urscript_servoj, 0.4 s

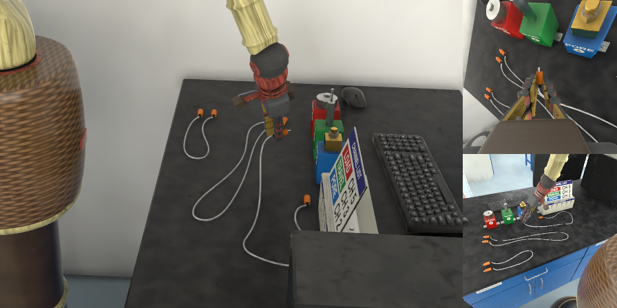R joints -5 38 42 76 67 31 -75, 636 184 102, 11 48 -87, 35 -84 -42, 12. Torso joints 407. Base. Camera 544 -1491 964, -1 87 -48, 100 2 2
servoj([-0.0863, 0.6705, 0.7375, 1.3202, 1.1635, 0.5382, -1.3107])
rq_move(231)
set_torso([0.407])
set_base([0.000, 0.000, 0.0000])

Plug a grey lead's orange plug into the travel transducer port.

servoj([-0.2679, 0.8434, 0.3792, 1.4552, 0.5261, 0.4130, -0.3062])
rq_move(254)
set_base([0.000, 0.000, 0.0002])
